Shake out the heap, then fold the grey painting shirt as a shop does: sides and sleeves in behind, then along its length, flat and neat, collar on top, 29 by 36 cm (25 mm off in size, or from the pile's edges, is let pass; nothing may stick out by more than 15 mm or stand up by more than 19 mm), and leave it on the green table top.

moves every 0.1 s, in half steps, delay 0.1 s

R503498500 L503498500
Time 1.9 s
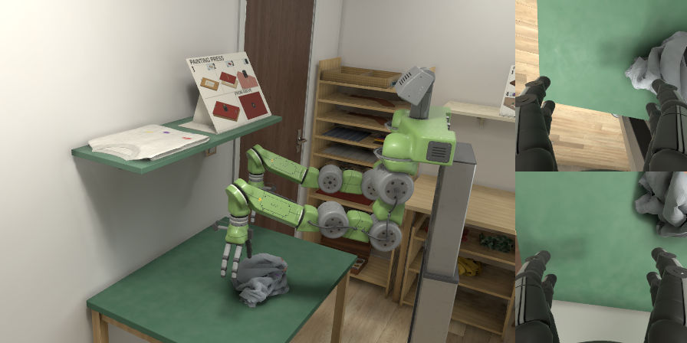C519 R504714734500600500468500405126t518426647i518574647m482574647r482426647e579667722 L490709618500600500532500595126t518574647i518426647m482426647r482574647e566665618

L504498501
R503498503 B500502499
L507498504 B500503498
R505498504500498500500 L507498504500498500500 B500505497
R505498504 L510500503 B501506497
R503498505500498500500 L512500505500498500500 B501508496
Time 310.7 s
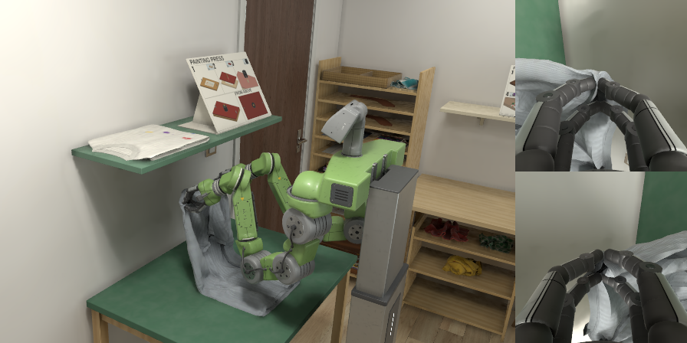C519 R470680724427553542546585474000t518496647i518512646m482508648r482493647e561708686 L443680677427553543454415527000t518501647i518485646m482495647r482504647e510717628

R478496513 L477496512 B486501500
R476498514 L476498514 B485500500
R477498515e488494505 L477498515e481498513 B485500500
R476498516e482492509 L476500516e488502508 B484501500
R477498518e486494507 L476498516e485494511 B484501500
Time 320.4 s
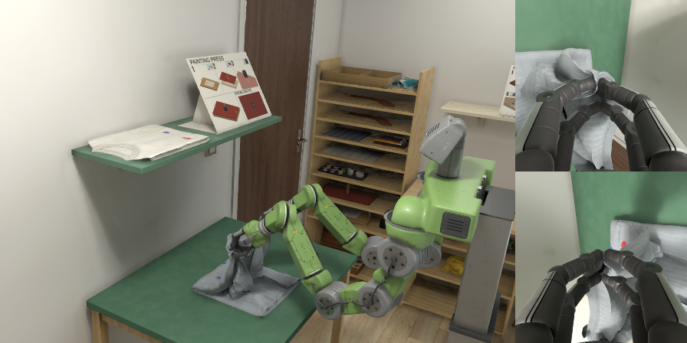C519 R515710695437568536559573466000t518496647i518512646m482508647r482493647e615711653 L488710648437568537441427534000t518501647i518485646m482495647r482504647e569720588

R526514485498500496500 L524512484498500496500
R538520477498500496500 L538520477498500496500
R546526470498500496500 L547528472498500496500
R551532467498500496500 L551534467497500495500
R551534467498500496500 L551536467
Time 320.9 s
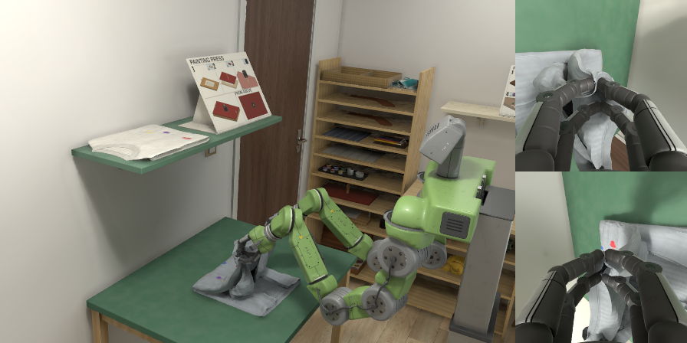C519 R523715690439571535561571465000t518496647i518512646m482508647r482493647e623716649 L496715643439571536439429535000t518501647i518485646m482495647r482504647e576726582

R548538470497500495500 L548538470497500495500e533530473
R542538475497500495500e543514486 L542538475497500495500
R535538477497500495500 L534536478497500495500
R532536480497500495500 L532536480497500495500
R531542482497500495500 L532542480497500495500
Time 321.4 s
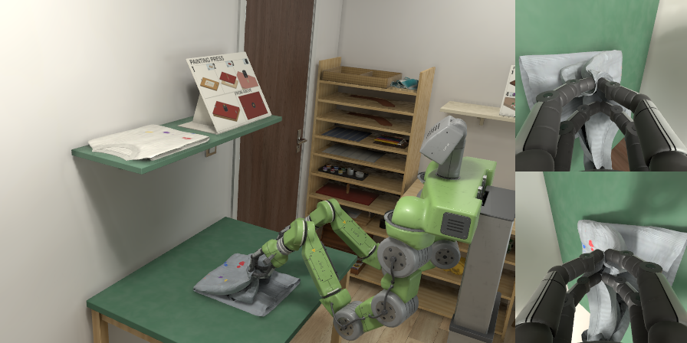C519 R533724683441574534564568463000t518496647i518512646m482508647r482493647e633720646 L506724636441574534436432537000t518501647i518485646m482495647r482504647e583731576

R528542482497500495500 L528542482497500495500
R527542483497500495500 L527542483497500495500
R526542485497500495500 L526540485497500495500
R522540487497500495500 L522540487497500495500
R520538488497500495500 L520538488497500495500
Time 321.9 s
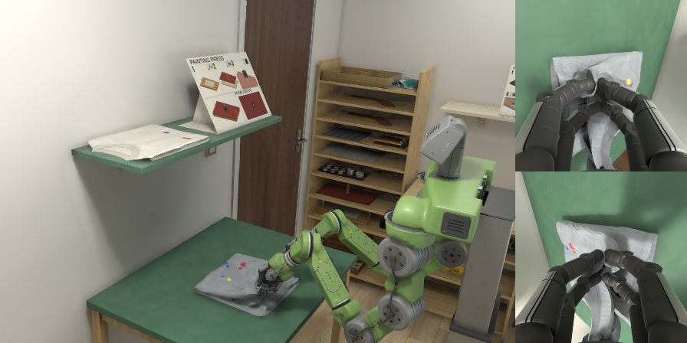C519 R541736679445577531567563461000t518496647i518512646m482508647r482493647e641724644 L514735632445577532433437539000t518501647i518485646m482495647r482504647e591735569

R519538490498500496500 L519538490497500495500
R519538490498500496500 L516538490
R516536490498500496500 L516538490497500497500
R512530492498500496500 L513530490498500496500
R511524493497500495500 L511522493497500495500
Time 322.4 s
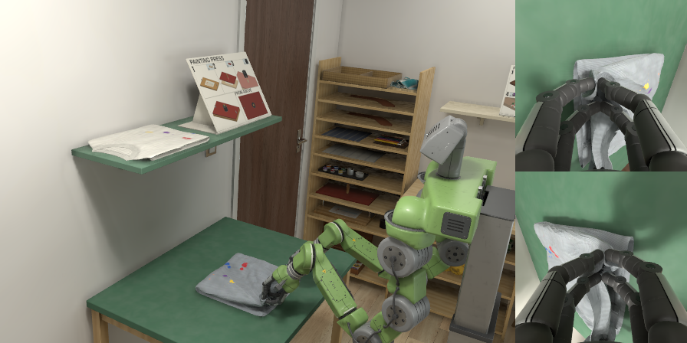C519 R545746676448580530569560460000t518496647i518512646m482508647r482493647e647726642 L518746629448580530431440540000t518501647i518485646m482495647r482504647e596737564

R508514496 L507516495
hold
hold
hold
hold
hold
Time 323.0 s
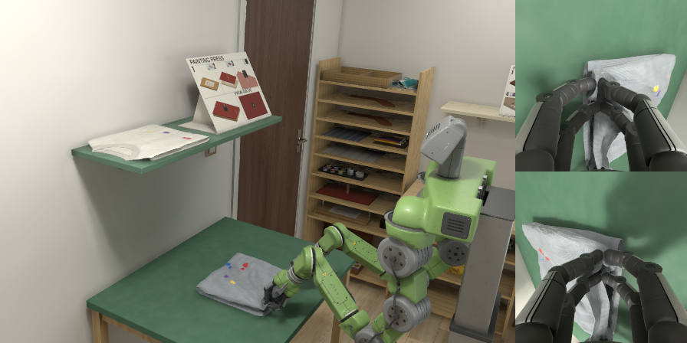C519 R547750675450582529571558459000t518496647i518512647m482508647r482493647e648727642 L520750629450582529429443541000t518501647i518485646m482495647r482504647e597738563

R498498499
hold
R500500500
hold
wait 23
R504502498 L503502497
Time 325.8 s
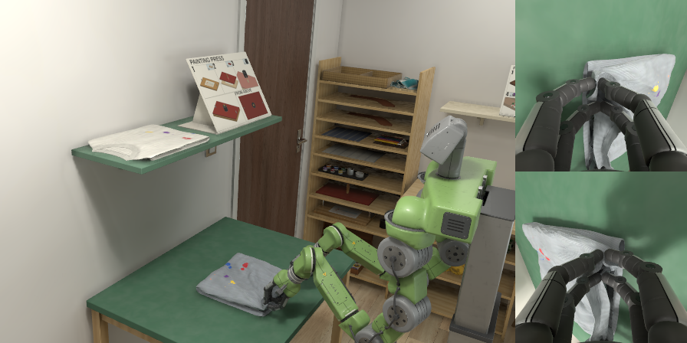C519 R546750676450582528571557459000t518496647i518512647m482508647r482493647e648727642 L520750629450582529429443541000t518501647i518485646m482495647r482504647e597738563

R507506495 L505506497
R509512495 L509512495
R509514495 L511514493
R509514495 L509514495
R507510495 L507512495
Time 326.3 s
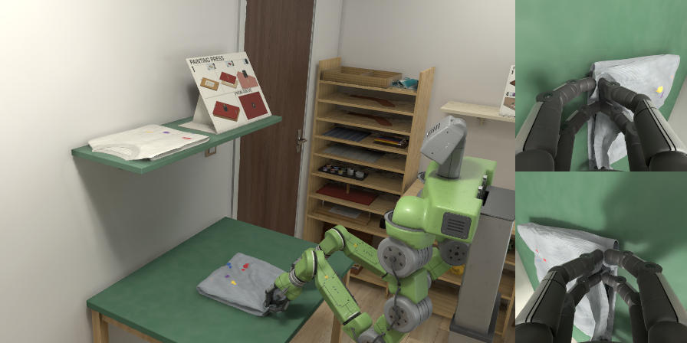C519 R548753675450582528571558459000t518496647i518512647m482508647r482493647e650728641 L522753628450582529429443541000t518501647i518485646m482495647r482504647e599738561

R505506497
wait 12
Rt501531479i500457470m500456466r500543466 Lt500470478i500543472m500541467r500458466
Rt501519487i500469481m500469479r500531479 Lt500483487i500532483m500528480r500472479
Rt500497496i500493495m500495494r500504494 Lt500506497i500509496m500502495r500499495
Rt500482500i500510500m500514499r500486499 Lt500520500i500493501m500484500r500518500
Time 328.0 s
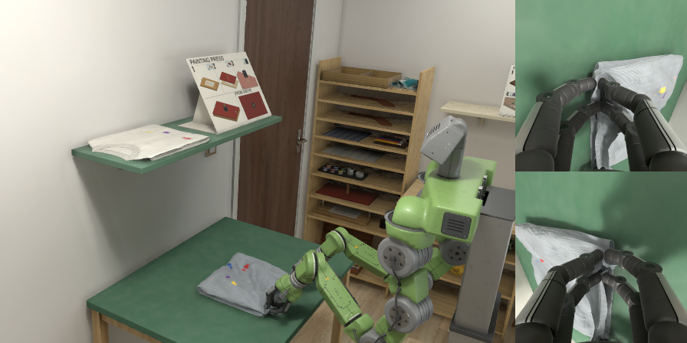C519 R549754674450582528571558459000t518495647i518511646m482508647r482492647e651728641 L522754627450582529429443541000t518502646i518486646m482494646r482504646e600738560

Rt500481501i500514501m500517500r500483500 Lt500521501i500488502m500483501r500520501
Rt500484502i500515503m500517502r500483502 Lt500518501i500486502r500519502
Rt500495500i500507501m500507501r500493501 Lt500506500i500494500r500508500
Ri500501500 Lt501500500i500499500r500502500
Rm500499500r500501500 Li500503499m500503499r500497499
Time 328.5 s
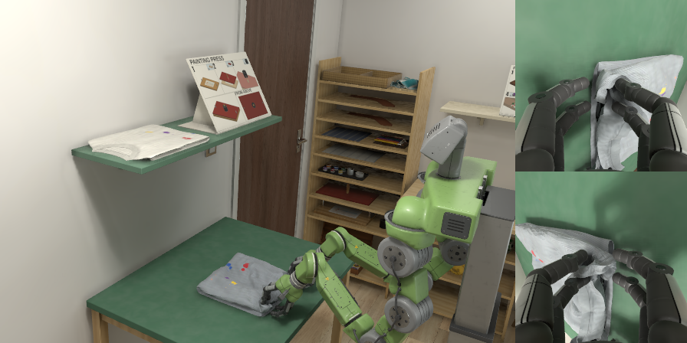C519 R549754674450582528571557459032t518476647i518524647m482524646r482476647e651728641 L522754627450582528429443541033t518525646i518476646m482478647r482524646e600738560

Rt500501500 L503500500t500494498i500510497m500511497r500489497
L504500498t500489496i500517494m500518494r500482494
R504500498 L505502497i500514496r500486496
R505502497 L505502497t500496499i500506499m500506498r500495499
R507504495 L505502497t500500502i500499502m500499502r500502502
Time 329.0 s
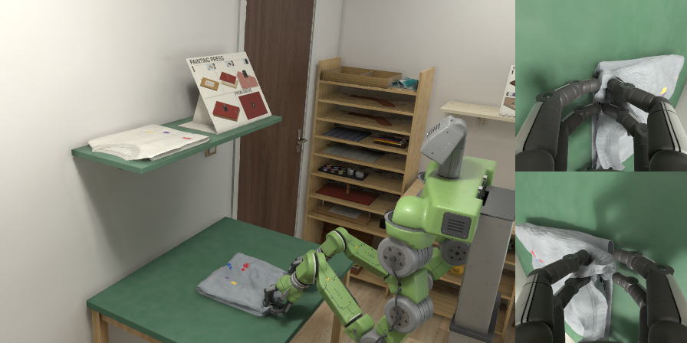C519 R549754674450582529571557459030t518477646i518523647m482523646r482477647e651728641 L522754627450582528429443541006t519514643i518492642m482493642r482508642e600738560

R507504495 L507502495t500502502i500496503m500496503r500504503
R508502496 L508502496
R509502495 L509502495t500501501i500497502m500498502
R509502495 L509502495m500498501r500502501
R511502493 L509502495t500501501i500498501m500498501
